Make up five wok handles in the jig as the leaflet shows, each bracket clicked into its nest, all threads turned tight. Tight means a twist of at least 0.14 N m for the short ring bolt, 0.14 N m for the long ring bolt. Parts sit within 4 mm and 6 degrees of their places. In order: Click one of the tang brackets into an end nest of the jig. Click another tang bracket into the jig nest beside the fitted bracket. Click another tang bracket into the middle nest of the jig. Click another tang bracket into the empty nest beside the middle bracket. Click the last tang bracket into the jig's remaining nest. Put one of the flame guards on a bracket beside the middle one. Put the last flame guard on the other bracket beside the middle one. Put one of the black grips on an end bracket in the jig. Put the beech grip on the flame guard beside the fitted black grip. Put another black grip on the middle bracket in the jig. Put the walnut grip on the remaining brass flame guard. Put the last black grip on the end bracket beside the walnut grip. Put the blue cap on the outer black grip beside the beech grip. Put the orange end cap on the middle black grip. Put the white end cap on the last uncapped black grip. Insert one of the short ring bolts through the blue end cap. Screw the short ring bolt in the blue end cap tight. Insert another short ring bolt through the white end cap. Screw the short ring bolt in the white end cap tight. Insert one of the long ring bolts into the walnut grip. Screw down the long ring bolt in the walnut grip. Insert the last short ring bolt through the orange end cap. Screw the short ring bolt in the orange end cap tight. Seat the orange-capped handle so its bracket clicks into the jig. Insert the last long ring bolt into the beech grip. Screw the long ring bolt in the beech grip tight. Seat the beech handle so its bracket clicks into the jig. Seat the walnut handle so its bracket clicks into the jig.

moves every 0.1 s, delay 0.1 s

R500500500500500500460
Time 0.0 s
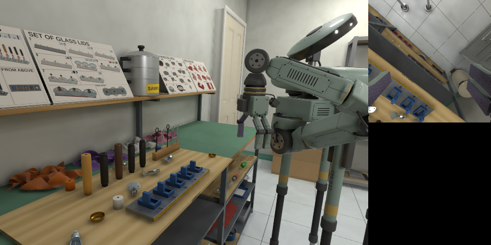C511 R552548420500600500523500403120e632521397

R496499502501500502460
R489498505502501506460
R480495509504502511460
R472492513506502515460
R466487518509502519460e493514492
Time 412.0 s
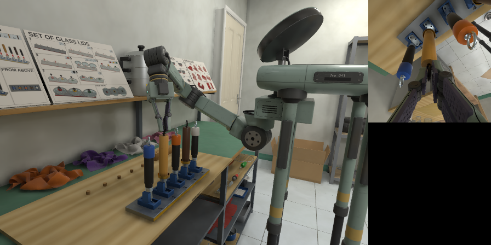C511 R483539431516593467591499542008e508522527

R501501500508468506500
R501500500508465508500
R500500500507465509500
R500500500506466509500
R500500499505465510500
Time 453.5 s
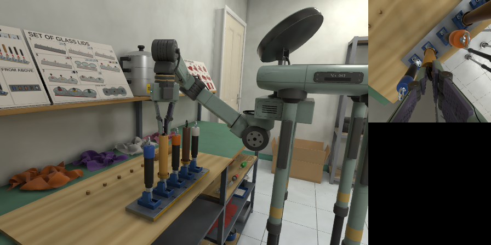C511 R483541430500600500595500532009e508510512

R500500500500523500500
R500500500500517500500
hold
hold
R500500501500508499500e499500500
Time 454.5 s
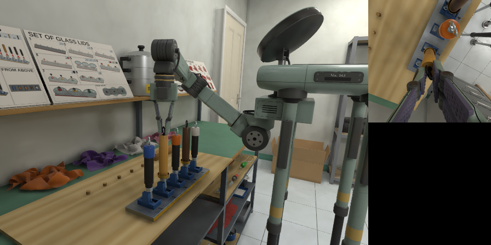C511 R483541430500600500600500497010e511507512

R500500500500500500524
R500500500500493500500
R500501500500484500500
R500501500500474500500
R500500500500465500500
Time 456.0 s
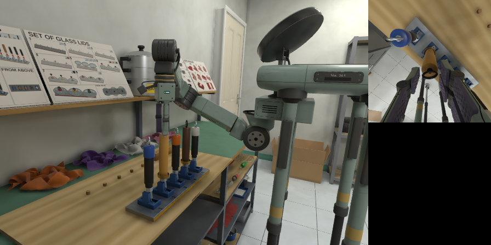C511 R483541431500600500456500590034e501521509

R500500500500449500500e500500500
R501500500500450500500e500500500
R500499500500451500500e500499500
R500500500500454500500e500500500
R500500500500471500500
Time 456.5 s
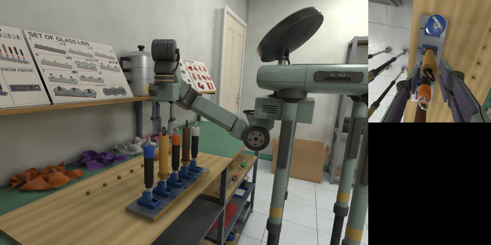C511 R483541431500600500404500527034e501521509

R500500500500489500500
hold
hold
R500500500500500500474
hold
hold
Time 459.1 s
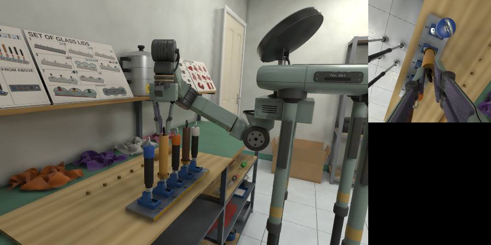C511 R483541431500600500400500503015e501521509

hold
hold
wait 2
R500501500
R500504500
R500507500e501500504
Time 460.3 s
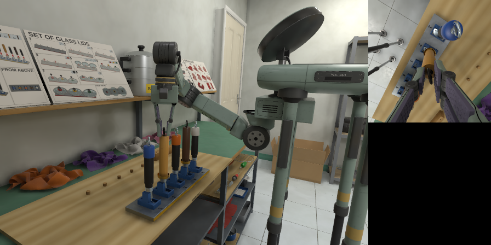C511 R484542431499600500400499498015e503519511

hold
hold
R499510500500500499515
R499504500
R499497502
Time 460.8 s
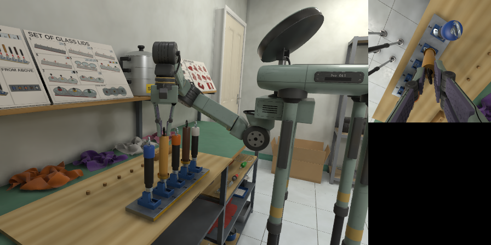C511 R484542431500600500400500498015e503518511

R500490507
R500486521
R500486534
R503477538498498500500e515493529
R510467535496497500500e522484529
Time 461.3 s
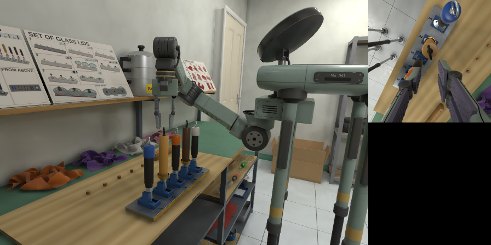C511 R484536441500600499400500498030e506517517

R522470534498496500500e529479530
R531481536501496500500e533481533
R535497537503497499500e530491534
R534510535504497499500e524502533
R523523524e514511527
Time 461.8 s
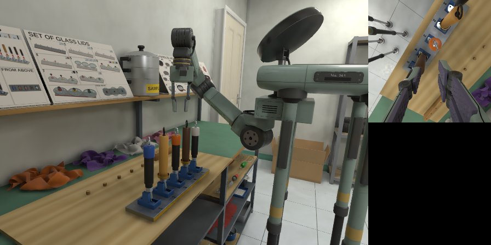C511 R498527461499600498400499491030e521510535

R511529512501499499500
R504527505501499499500
R501521502
R500513500
R500507499
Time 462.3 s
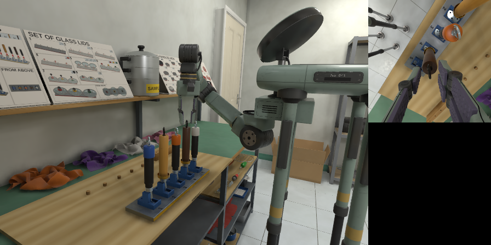C511 R503540466500600500401500489030e525516545

R500504500
R500502500
hold
hold
R500500500500500500479
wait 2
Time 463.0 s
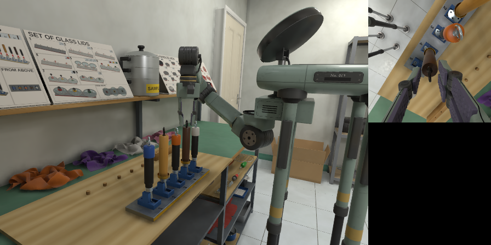C511 R503541466500600500401500489028e525517545

hold
hold
hold
R500500500500507500500
R500500500500521500500
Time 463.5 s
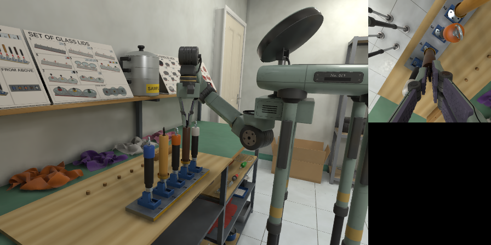C511 R503541466500600500401500489008e525517545

R500500499500530500500
R500500500500533500500
R500500500500529500500e507494501
R500500500500522500500e499501501
R499501499500514500500
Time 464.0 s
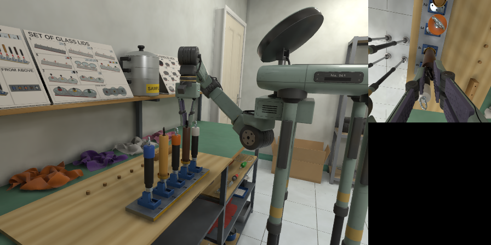C511 R503541466500600500407500537014e531510545

R500501499500507501500
hold
hold
R499501500500493500509
R499501500500485500500
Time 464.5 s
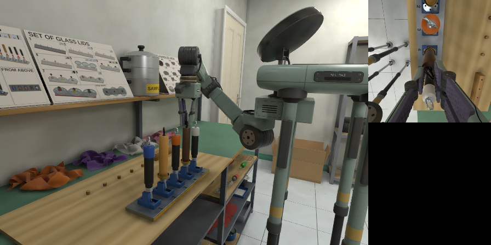C511 R503541465500600500412500548016e531510546

R500500500500479500500
R500500500500477500500
R500500500500485500500
hold
R500500500500499500500
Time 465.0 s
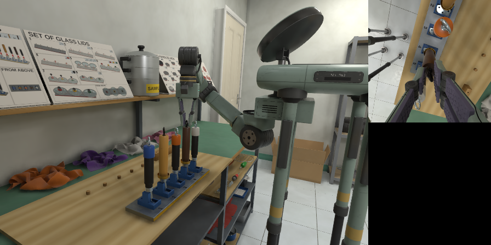C511 R503541465500600500401500517015e526516545

hold
hold
R500502500
R501504500
R501507500
R500509500
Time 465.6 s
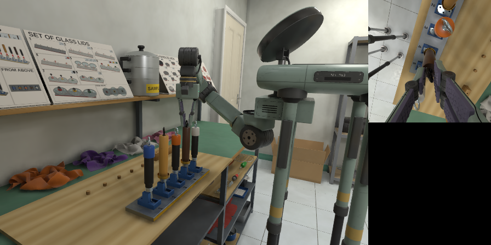C511 R503542465500600500401500516015e526516545

R499510500
R499514500
R499515500
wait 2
R499510500500500499525
R499504501
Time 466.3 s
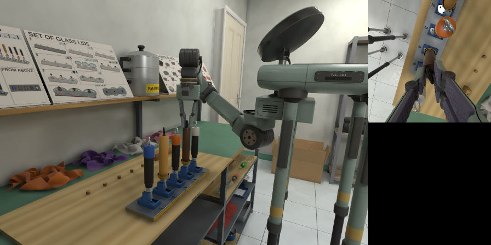C511 R503542465500600500401500516015e525517546

R499497502
R500491506
R503487520
R507488533
R514485539e527503524
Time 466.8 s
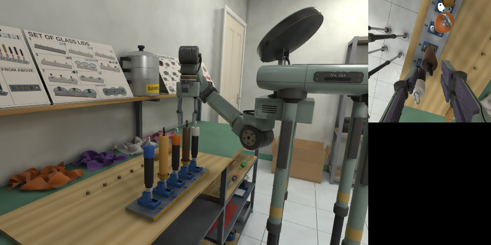C511 R504539470500600500401500516040e528517548

R524482537501500500500e542492524
R538488520e540488518
R547498501e527491510
R546506487e517491503
R540510481
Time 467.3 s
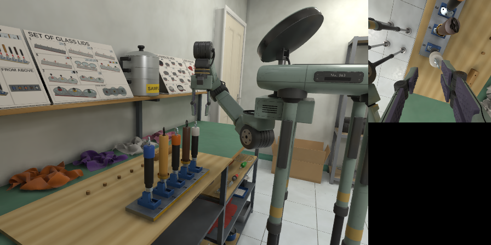C511 R522534482499600500401499516040e547514558

R530509483
R520506487
R512504492
R506502495
R503501497
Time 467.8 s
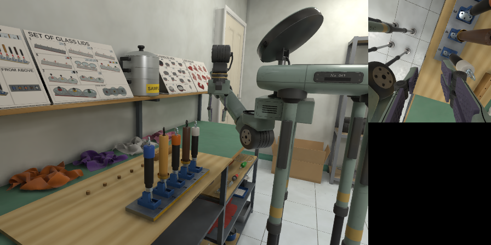C511 R534537475500600500401500516040e548511557

hold
hold
hold
hold
hold
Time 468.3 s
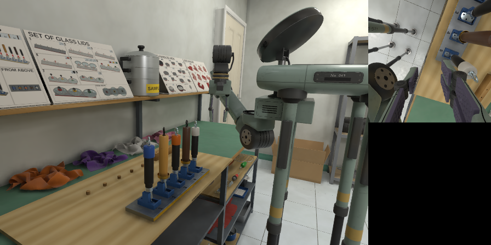C511 R535537474500600500401500516040e548510557

hold
hold
hold
hold
hold
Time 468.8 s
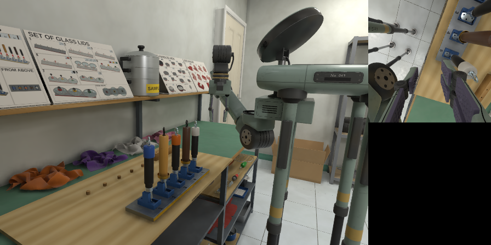C511 R535537474500600500401500516040e548510557

done
